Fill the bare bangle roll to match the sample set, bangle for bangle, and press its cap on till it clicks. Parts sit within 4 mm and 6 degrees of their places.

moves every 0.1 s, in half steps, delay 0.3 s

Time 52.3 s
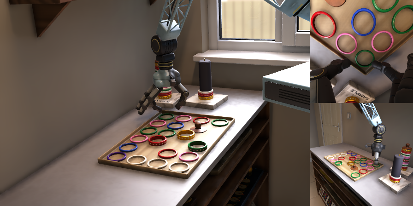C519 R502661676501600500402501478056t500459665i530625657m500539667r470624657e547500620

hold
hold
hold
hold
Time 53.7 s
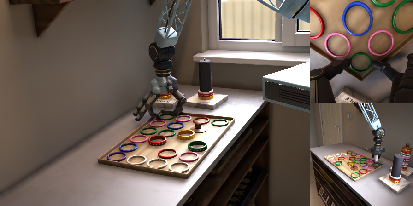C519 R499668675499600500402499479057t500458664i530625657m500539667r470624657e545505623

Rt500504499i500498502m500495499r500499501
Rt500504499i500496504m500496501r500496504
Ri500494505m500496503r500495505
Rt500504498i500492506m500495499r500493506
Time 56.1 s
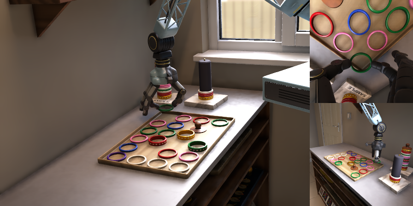C519 R500656676500600500402500478052t500461663i530594676m500537666r470596676e548499619

R549416542e552454505
R556422549500498498500e549458508
R560430553e547464512
R563436558e545468516
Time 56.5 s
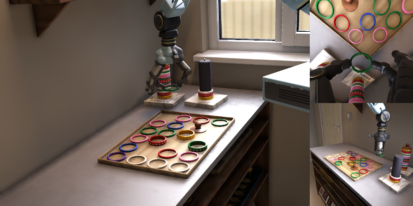C519 R508636683499600500402500478052t500461663i530594676m500537666r470595676e559487617

R567444560e544474520
R571452562e540478522
R574464567e536486525
R574474567e532490529
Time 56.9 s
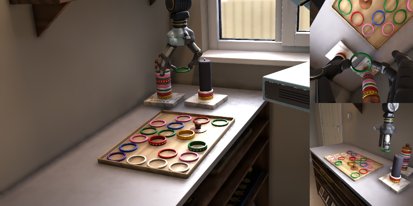C519 R523619697500600500403500477052t500461663i530594676m500537666r470595676e573477621

R569486560e523496530
R558494551e516500527
R541500538500500500500e508502523
R528504525
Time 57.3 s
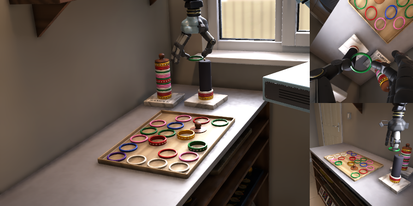C519 R539613711500600500403500477052t500461663i530594676m500537666r470595676e580474627

R513502511
R504502502
R500500500
hold
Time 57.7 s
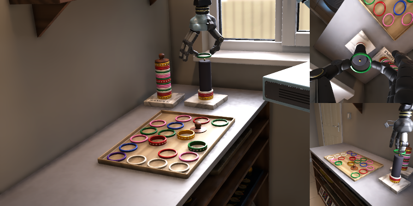C519 R545614717500600500403500477052t500461663i530594676m500537666r470595676e582475631

hold
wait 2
R502516500
R502532500
R502538502504500500500
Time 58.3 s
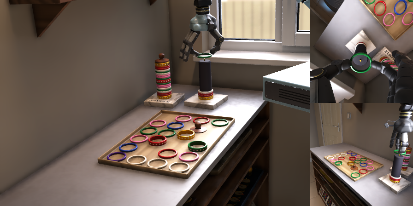C519 R545614717500600500403500477052t500461663i530594676m500537666r470595676e582475631

R500536500510500503500
R501540494522498506500
R501546494532498507500
R501548494537500509500
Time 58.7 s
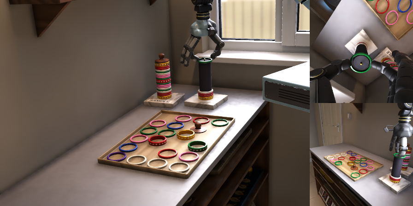C519 R546620717500600502403500477052t500461663i530594676m500537666r470595676e580476633

R501550494539500509500
R500552496539500509500
R498552496539500509500
R500552498539500509500
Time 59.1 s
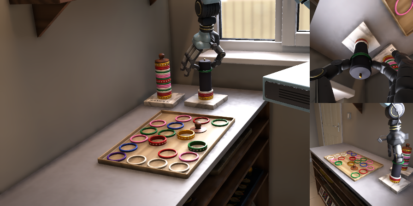C519 R546630716494597525403500477052t500461663i530594676m500536666r470595676e578476629

R500554498541500510500e460536517
R500554496541500510500e450548524
R500552496537498509500e440560521
R500540498522498506500e452550518
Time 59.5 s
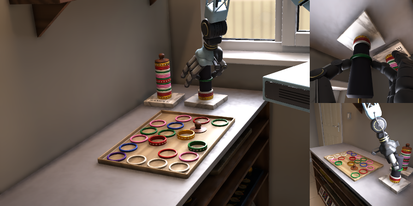C519 R546642716488585551403500477052t500461663i530594676m500536666r470595676e572480628

R500528500t500506498m500490497e475530514
R500512500502500500500t500502499m500497499e491512507
Rt500500501m500500501e498506504
R500500500t500499502m500501502
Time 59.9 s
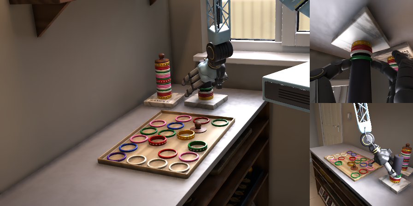C519 R546651716484572567403500477052t500461663i530594676m500536666r470595676e562490632

Rt500499503m500502503
Rt500498503m500502503
Rt500498503i500502499m500502503r500502499
Rt500499502
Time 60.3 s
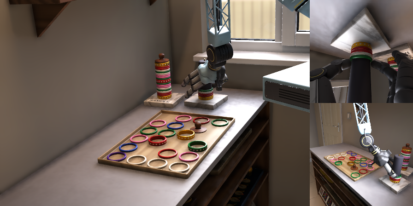C519 R546652716484572568403500477053t500460664i530594676m500537667r470595676e560492633

hold
Rt500501500
hold
Rt500501499
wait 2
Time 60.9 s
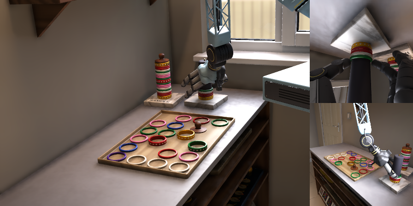C519 R546652716484572568403500477058t500458667i530596675m500540670r470596676e560492633

R496496482498498502500
R490494457494496503500t500499500i500529482m500500498r500528481
R478494430490486501500t500501500i500528482m500498500r500527482
R463496412486476497500t500503499i500518488m500494499r500518488
R458498406487470493500t500505499i500496503m500493499r500497503
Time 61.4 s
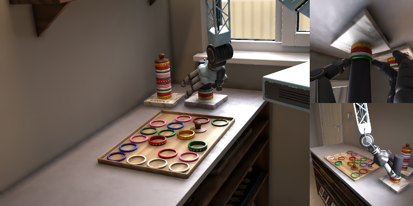C519 R546652715483572567403500477057t500459667i530596675m500540670r470596676e561491633

R454500404487468493500t500499500i500504497m500502500r500504497
R454502404489468493500t500500499i500503498m500500499r500503498
R452502405489466493500t500502499i500497502m500497498r500498501
R452504405489468493500i500492506r500492506
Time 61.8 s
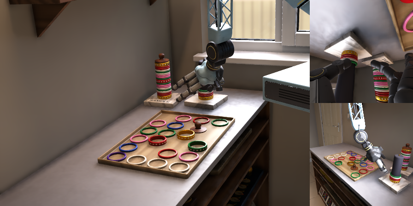C519 R537651694474579556409499459049t500462666i530617663m500534669r470618663e566484625

R450506407491468491500t500497500i500504496m500504499r500504497
R448504407491468491500
R448504405491468489500
R450506407493468487500e495496465
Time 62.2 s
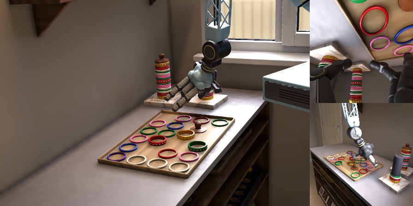C519 R527652673467584543421500439046t500463665i530616664m500532667r470616664e566481618

R446506407493468487500
R446506407493468485500
R448506407493470483500
R446508407494470481500
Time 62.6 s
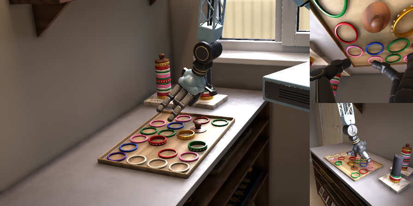C519 R517653655466588532436502423056t500459665i530624657m500539667r470623658e565480611

R446508409494470481500
R446506411494470481500
R448506411494470479500
R447508413494470479500
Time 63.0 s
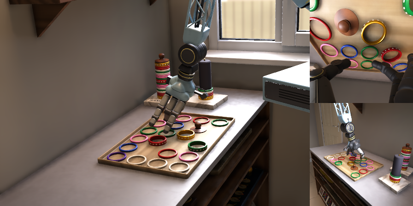C519 R503655631472594519459506409056t500459665i530624657m500539667r470623658e560482596

R447510415492470479500
R449510419492470479500e469532483
R449510417492472479500e465536483
R447512413492472481500e465538487
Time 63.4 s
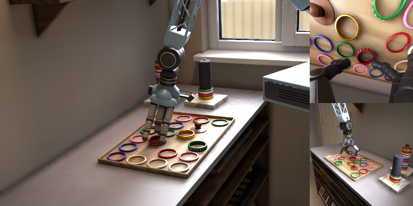C519 R493657614482598511479507402056t500459665i530624657m500539667r470623658e556486589

R447512417491470485500e465540487
R454512424495474492500e472536481
R462512432498478498500r500502498e480528478
R472510451500484502500e487518483
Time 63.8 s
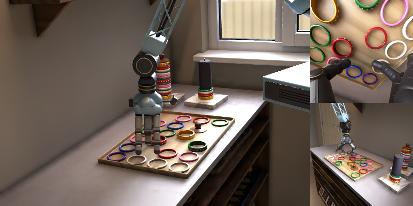C519 R482659595496600503502503400056t500459665i530624657m500539667r470623658e549493585

R483506470498490502500e491512491
R493502487498494500500e496504498
R498500496
R500500500500500502500
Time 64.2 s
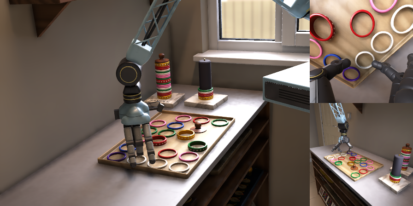C519 R474662581500600501519501402057t500459665i530624657m500539667r470623659e544500581

hold
hold
hold
hold
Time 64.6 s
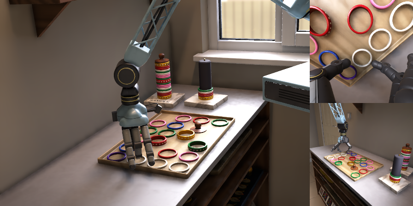C519 R473662579500600500522500402057t500459665i530624657m500539667r470623659e544501580

R506506497
R510514495
R506520497498500500500
R502522500
R500520500498500500500
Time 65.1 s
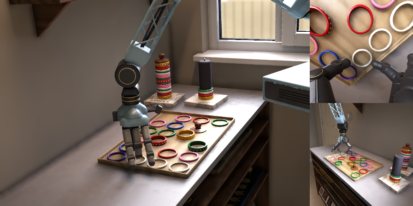C519 R473663579500600500522500402057t500459665i530624657m500539667r470623659e544501580

R500514498
R502508500
hold
hold
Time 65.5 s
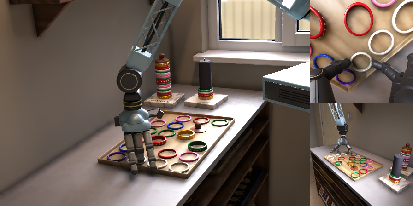C519 R474667578500600499522499402057t500459665i530624657m500539667r470623659e541503581

Rt500501500m500498500r500502498
Rt500504499i500497503m500493499r500499500
Ri500495504r500498502
R500502500i500494505r500498502
Ri500493505m500495499r500499500
